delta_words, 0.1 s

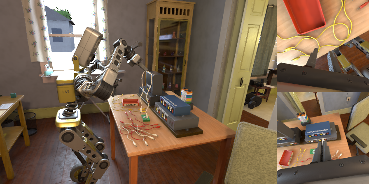R 45 181 1009, 69 67 28, 38 0 -93, 3. L -213 510 1459, 13 99 -6, -44 0 -90, 30. Base. Camera 1409, 1 31 95, 100 -2 0

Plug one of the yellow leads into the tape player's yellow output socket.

R right 0 open 1 L right 5 down 5 away 22 tipnear 1 ccw 9 tipright 3 open 2 B500500500
